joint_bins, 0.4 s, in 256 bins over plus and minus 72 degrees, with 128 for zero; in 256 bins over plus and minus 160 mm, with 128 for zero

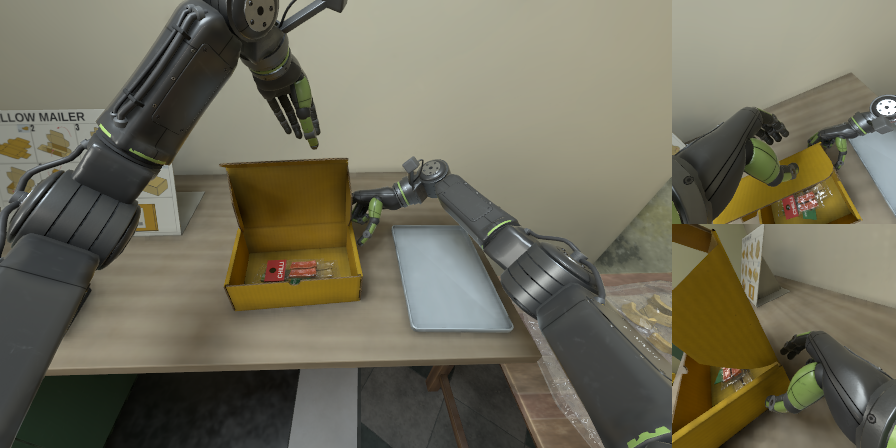R joints 70 19 -59 40 118 -75 -18, 588 -59 915, -53 57 -63, 73 68 0, 70, tips 15 4 124, 24 89 125, 6 89 125, -10 40 66, -21 39 59. L joints 91 10 -48 73 55 -100 57, 586 8 1148, -7 -28 -96, -100 -3 9, 44, tips 14 -17 124, 21 -77 126, 4 -77 125, -12 -78 122, -28 -79 109. Torso joints 380. Base. Head -3 41. Camera 109 -6 1357, 75 -4 -66, -5 -100 0

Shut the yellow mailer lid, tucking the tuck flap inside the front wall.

128 129 126 131 130 130 129 185 128 128 128 128 128 128 128 128 128 128 128 128 128 128 128 131 127 123 126 130 130 130 118 128 128 128 128 128 128 128 128 128 128 128 128 128 128 128 128 128 128 128 128 128
